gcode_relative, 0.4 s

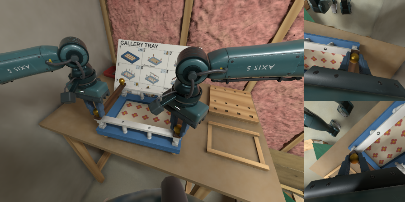R 371 -38 148, 0 0 -100, 63 77 0, 25. L 410 240 147, 0 0 -100, 19 98 0, 25. Base. Head 7 41. Camera 113 10 482, 75 10 -66, 13 -99 0

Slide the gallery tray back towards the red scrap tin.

T1 G91 G1 X1.7 Y47.6 Z0.0 A0.0 B0.1 C-1.4 S15.5
T2 G91 G1 X8.5 Y45.8 Z-1.1 A-0.1 B0.0 C-1.4 S15.5
